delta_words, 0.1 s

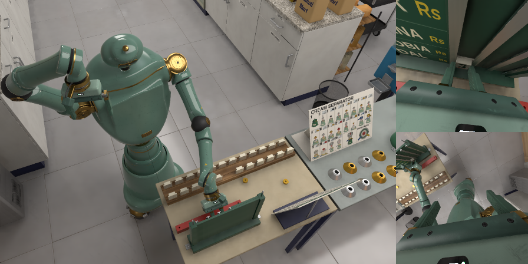R -353 732 640, 2 100 -5, -99 2 -13, 110. L 96 1304 483, 28 70 -66, -92 0 -39, 31. Base. Camera 1364, 0 79 61, 100 0 0

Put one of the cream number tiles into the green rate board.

R right 0 L right 1 down 8 away 1 tipaway 0 close 11 B500500500
